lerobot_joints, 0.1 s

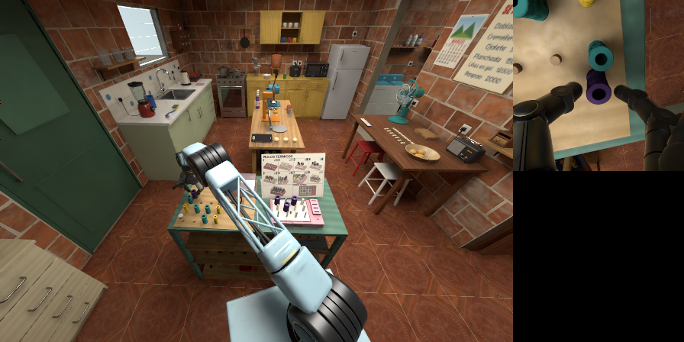R joints -27 65 -6 59 11 53 -39, 876 379 928, 5 7 -100, 54 84 9, 45, tips 0 -35 176, 30 124 157, 0 33 178, -30 125 157. Torso joints 605. Base. Head -15 41. Camera 22 181 1765, 73 -20 -65, -27 -96 0
{"j1.pos": -27.0, "j2.pos": 64.6, "j3.pos": -6.3, "j4.pos": 58.7, "j5.pos": 10.6, "j6.pos": 52.8, "j7.pos": -38.9, "grip.pos": 29, "thumb_x.pos": 0.0, "thumb_y.pos": -35.3, "thumb_z.pos": 175.6, "index_x.pos": 30.3, "index_y.pos": 124.4, "index_z.pos": 156.9, "middle_x.pos": 0.0, "middle_y.pos": 32.8, "middle_z.pos": 177.7, "ring_x.pos": -30.3, "ring_y.pos": 124.5, "ring_z.pos": 157.1, "t1.pos": 604.6, "forward.pos": 0.0, "left.pos": 0.0, "turn_left.pos": 0.0, "pan.pos": -15.4, "tilt.pos": 40.6}

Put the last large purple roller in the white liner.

{"j1.pos": -27.0, "j2.pos": 64.6, "j3.pos": -6.3, "j4.pos": 58.7, "j5.pos": 10.6, "j6.pos": 52.8, "j7.pos": -38.9, "grip.pos": 23, "thumb_x.pos": 0.0, "thumb_y.pos": -28.7, "thumb_z.pos": 175.6, "index_x.pos": 30.3, "index_y.pos": 124.2, "index_z.pos": 157.5, "middle_x.pos": 0.0, "middle_y.pos": 26.8, "middle_z.pos": 177.7, "ring_x.pos": -30.3, "ring_y.pos": 124.2, "ring_z.pos": 157.8, "t1.pos": 604.7, "forward.pos": -0.1, "left.pos": 0.0, "turn_left.pos": 0.0, "pan.pos": -15.4, "tilt.pos": 40.6}
